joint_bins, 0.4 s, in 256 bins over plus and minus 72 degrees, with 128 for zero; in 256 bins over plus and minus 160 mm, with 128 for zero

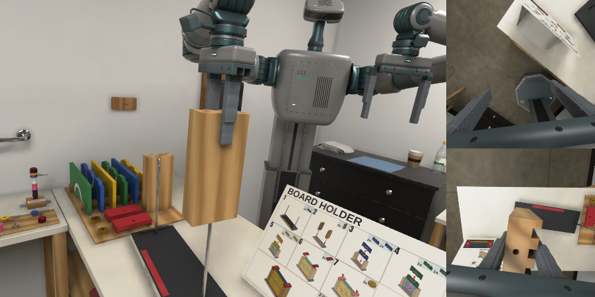R joints 96 31 -86 53 90 -99 78, 779 -332 442, 0 0 -100, -82 -57 0, 50. L joints 104 35 -83 116 -73 98 -97, 505 135 495, 0 0 -100, 0 -100 0, 128. Torso joints 889. Base. Camera 1325 -298 551, -97 -4 -24, -6 99 10

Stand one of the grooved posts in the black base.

126 128 128 129 127 130 128 79 128 128 128 128 128 128 128 255 128 128 128 128
